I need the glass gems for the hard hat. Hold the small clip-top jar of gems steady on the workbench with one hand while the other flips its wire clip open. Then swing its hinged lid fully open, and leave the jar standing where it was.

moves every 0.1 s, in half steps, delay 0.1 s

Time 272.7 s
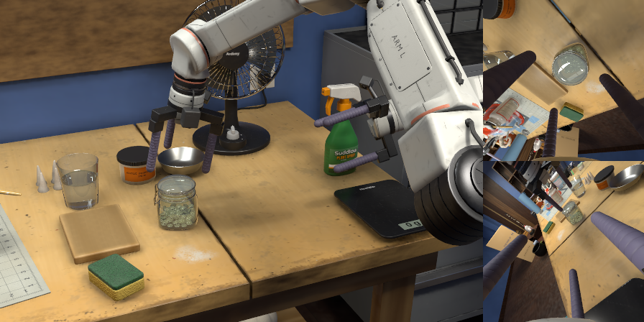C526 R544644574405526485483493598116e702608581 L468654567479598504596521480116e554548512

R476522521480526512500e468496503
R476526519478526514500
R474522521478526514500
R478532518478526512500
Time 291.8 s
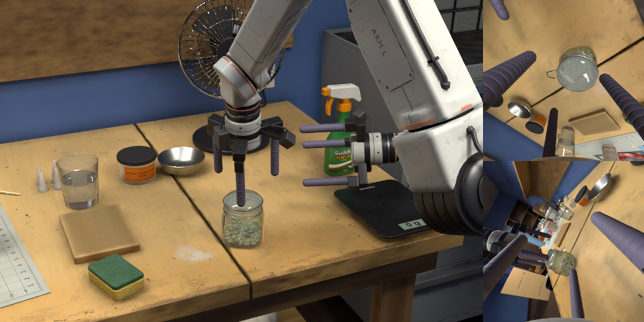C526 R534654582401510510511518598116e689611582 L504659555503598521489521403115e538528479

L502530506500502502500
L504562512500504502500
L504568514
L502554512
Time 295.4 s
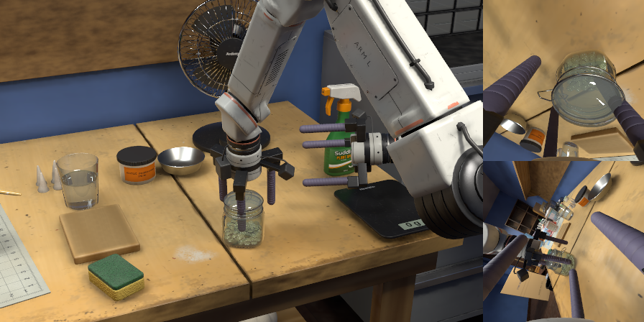C526 R534654582401510510511518598116e689611582 L505677559503598521487521403098e532537490

hold
hold
hold
hold
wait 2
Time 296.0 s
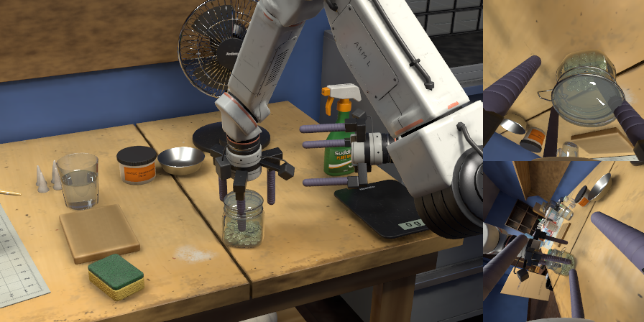C526 R534654582401510510511518598116e689611582 L505677559503598521487521403098e532537490

hold
hold
hold
hold
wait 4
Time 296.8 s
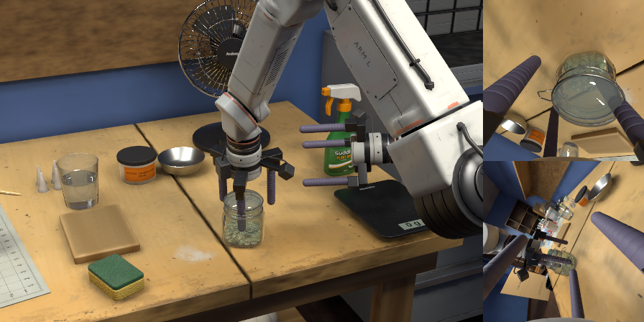C526 R534654582401510510511518598116e689611582 L505677559503598521487521403098e532537490

hold
hold
hold
hold
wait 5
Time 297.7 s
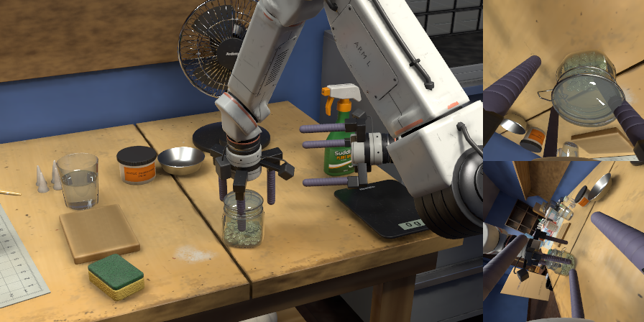C526 R534654582401510510511518598116e689611582 L505677559503598521487521403098e532537490

hold
hold
L492484500500490500500
L480474502500478500500
L470476507500470502500
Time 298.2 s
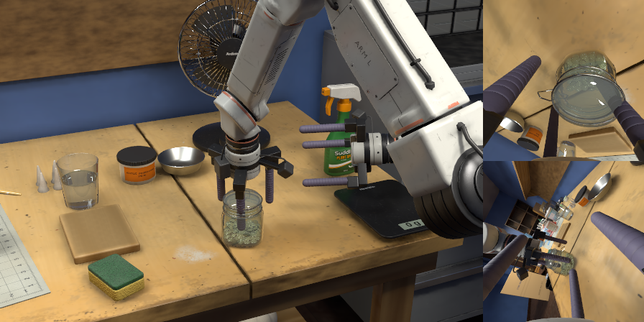C526 R534654582401510510511518598116e689611582 L503675559502598521492521403098e533537490

L468486507500466502500
L468492507500464500500
L468494505500464500500
L468494505498464500500
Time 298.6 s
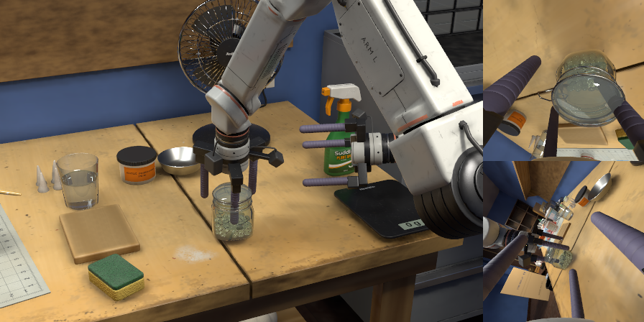C526 R534654582401510510511518598116e689611582 L496673561496598521518522404098e536537493

L468494505498464502500
L468494505500464502500
L468494505500464500500
L468494505500464500500e523520536
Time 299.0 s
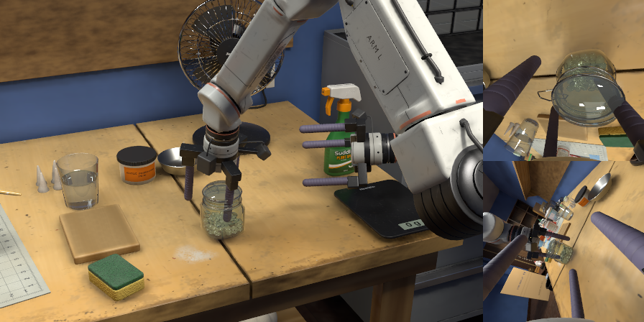C526 R534654582401510510511518598116e689611582 L488674562490598519545521413098e540539498

L468494505498464500500
L470494505498464500500
L470492505500464502500
L468494503500464502500
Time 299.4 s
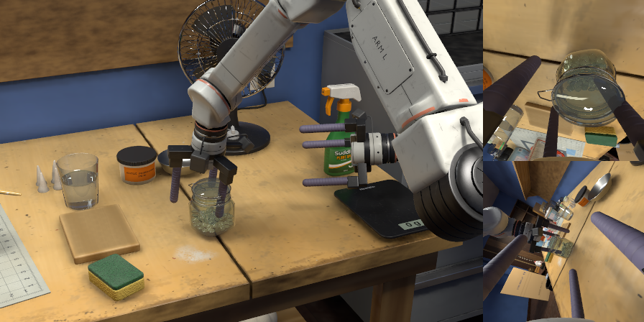C526 R534654582401510510511518598116e689611582 L481674564486598515567521429098e544543505

L470494503500464500500
L470494505500464500500
L470494503500464500500
L470494503500466500500
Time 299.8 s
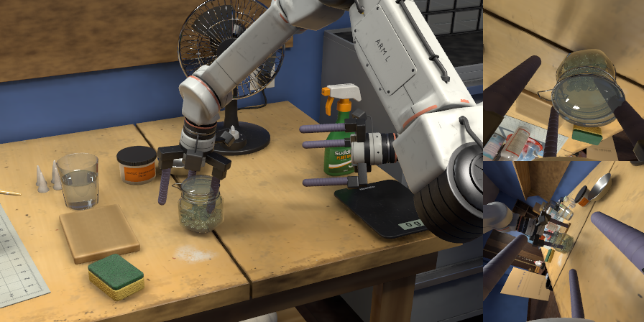C526 R534654582401510510511518598116e689611582 L473674565482598511584521451098e547548511

L468494503500466500500
L470494505500464500500
L470494505500464500500
L470494503500464500500e497542526
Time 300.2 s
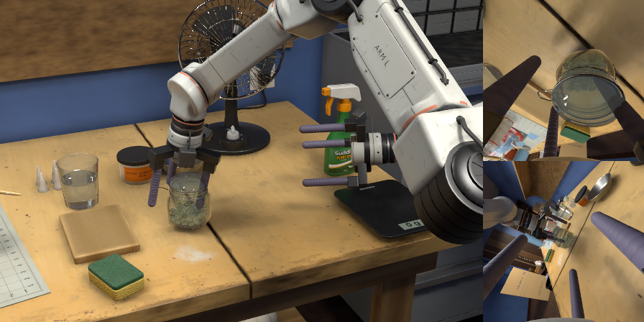C526 R534654582401510510511518598116e689611582 L466674567479598506595521476098e547554516

L472496503500466500500
L482506502500476500500
L490516500500488500500
L496510498
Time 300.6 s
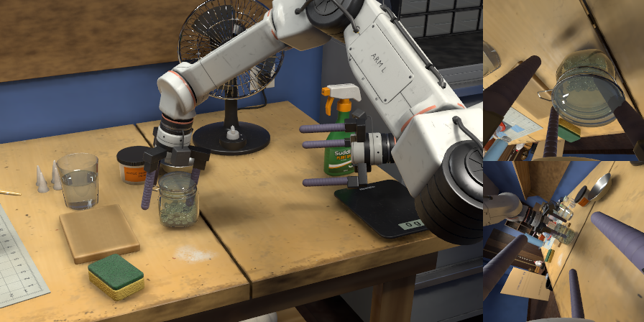C526 R534654582401510510511518598116e689611582 L461676567479598501598521497098e546562520

L500500498500500500517
hold
hold
hold
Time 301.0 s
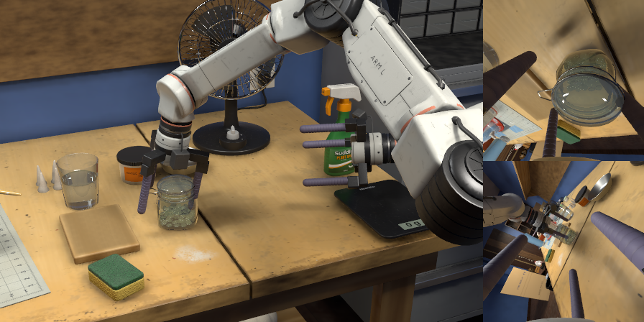C526 R535654582401510510511518598116e689611582 L460676567479598500598521498115e545564520

L502494498
L506468498
L508442498
L508440498
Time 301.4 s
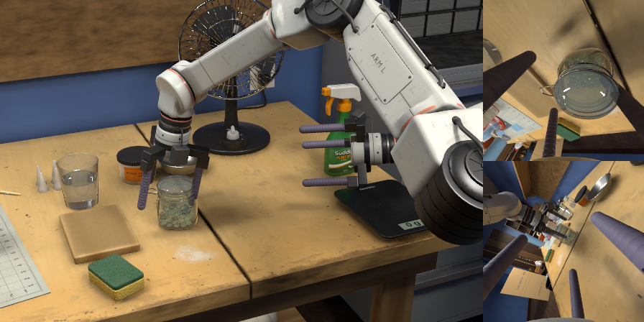C526 R534654582401510510511518598116e689611582 L460672568479598501598521498115e546562520

L508454498
L504476500
hold
L500498498
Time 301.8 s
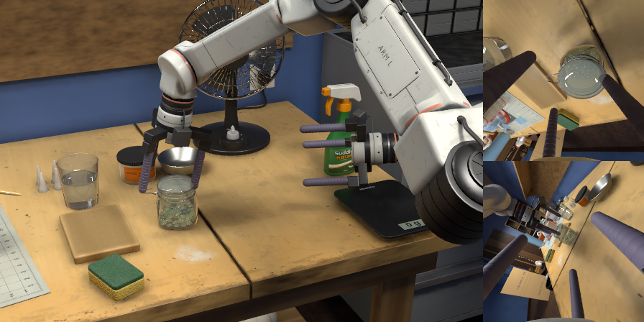C526 R535654582401510510511518598116e689611582 L461664568479598501598521498115e548557517

hold
hold
hold
L502504500500500500495
L502510500500500500472
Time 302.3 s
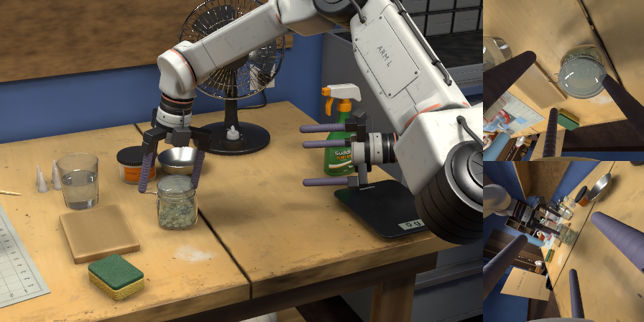C526 R535654582401510510511518598116e689611582 L461664567479598501598521498115e548557517

hold
L500500498
hold
hold
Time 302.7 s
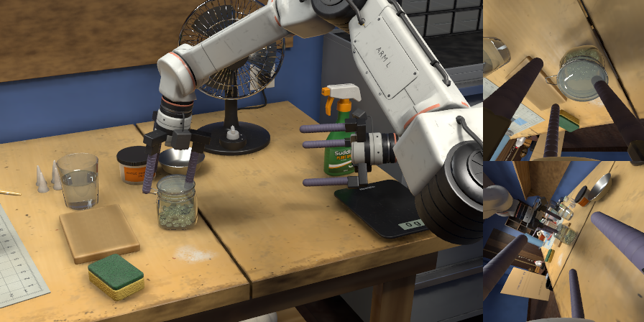C526 R535654582401510510511518598116e689611582 L461666568479598500598521498090e547557518

hold
R502498498 L502492500500500500507
L506484500
L512474498e512496502
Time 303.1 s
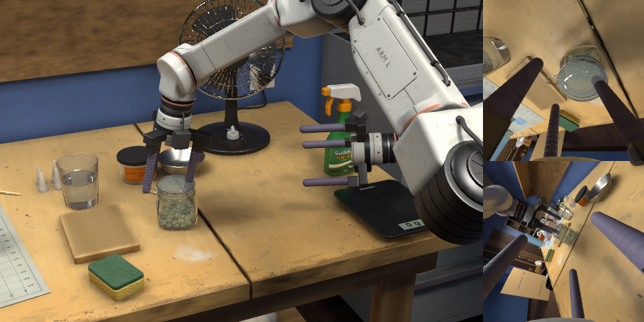C526 R535654582401510510511518598116e689611582 L461665568479598500598521497090e547557518

L518468498
L524466497
L528472497
L532478497
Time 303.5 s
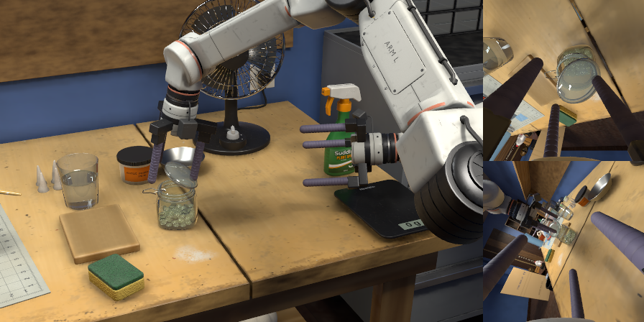C526 R535654582401510510511518598116e689611582 L465659567479598501598521498090e551554517

L534482499
L536488499
L534494497
L532498497
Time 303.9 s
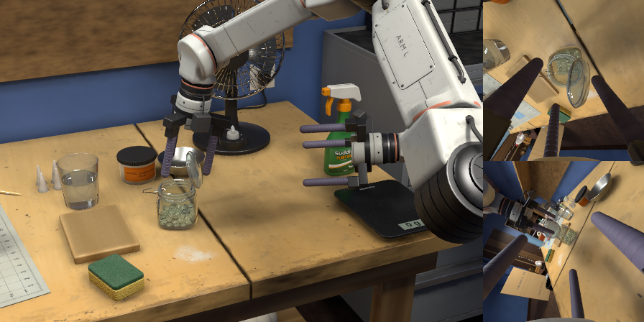C526 R535654582401510510511518598116e689611582 L472657567479598501598521498090e557550516

L528502497
L518500498
hold
L502498498
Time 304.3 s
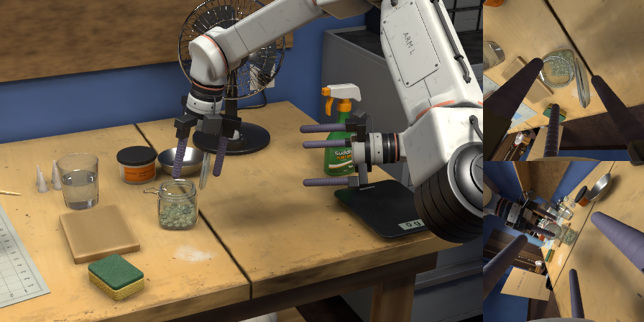C526 R535654582401510510511518598116e689611582 L476657567479598501598521498090e561549516

hold
L502498498500500500522
hold
hold
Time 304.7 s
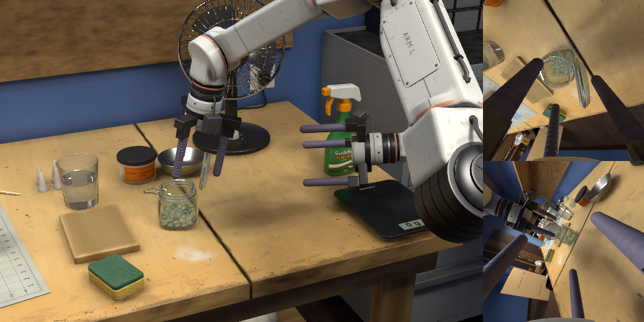C526 R535654582401510510511518598116e689611582 L476657567479598501598521498090e561548516

hold
L500490498
L500456498e506494496
L502420498500500500504e512480486
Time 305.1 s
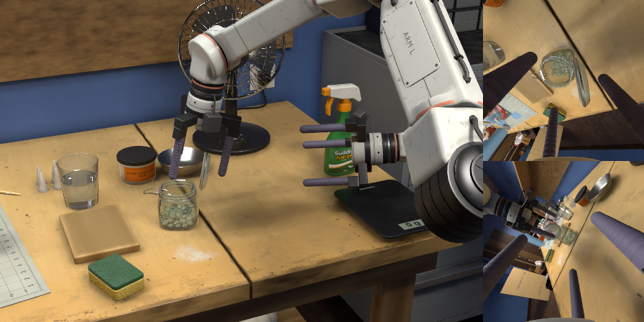C526 R535654582401510510511518598116e689611582 L476656567479598500598521498112e561548515

L504402498e510472480
L502408496e506476480
L500444498
L500482500
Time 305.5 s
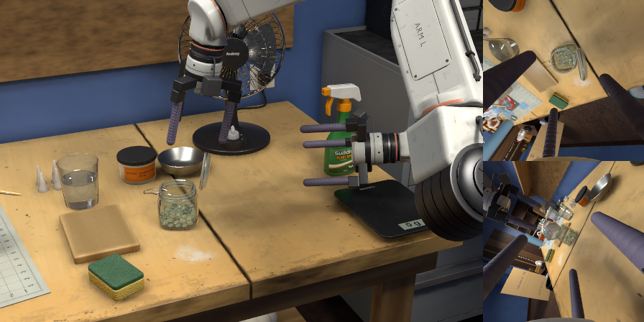C526 R535654582401510510511518598116e689611582 L476636567479598501598521498116e564542510

hold
hold
hold
hold
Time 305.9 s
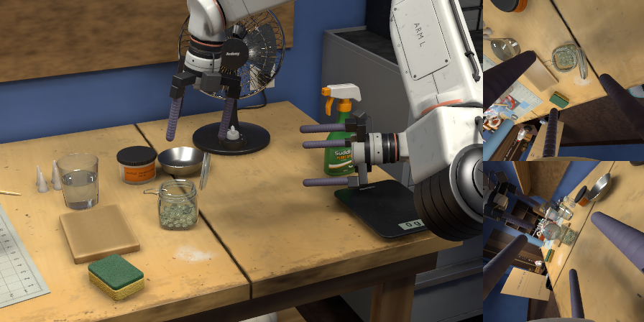C526 R535654582401510510511518598116e689611582 L476636567479598500598521498116e564541510

L502498496
hold
hold
hold
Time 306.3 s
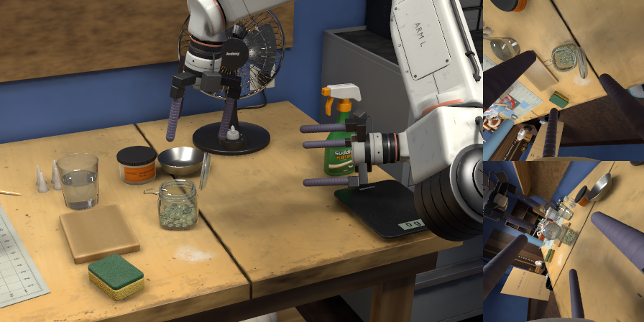C526 R535654582401510510511518598116e689611582 L476636567479598500598521498116e564541510

hold
hold
hold
hold
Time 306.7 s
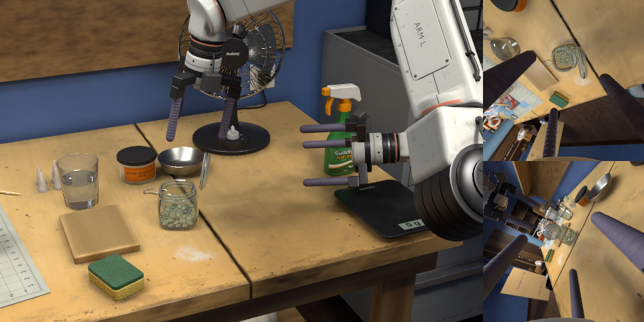C526 R535654582401510510511518598116e689611582 L476636567479598500598521498116e564541510

hold
hold
hold
hold
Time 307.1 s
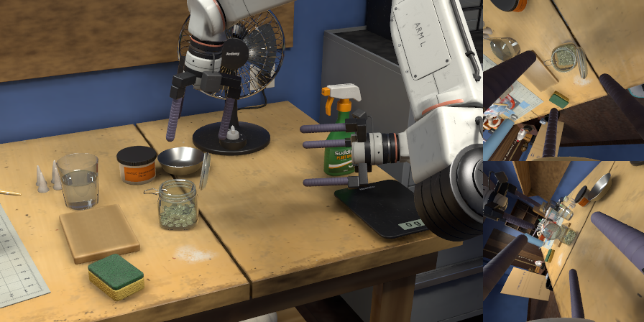C526 R535654582401510510511518598116e689611582 L476636567479598500598521498116e564541510

done
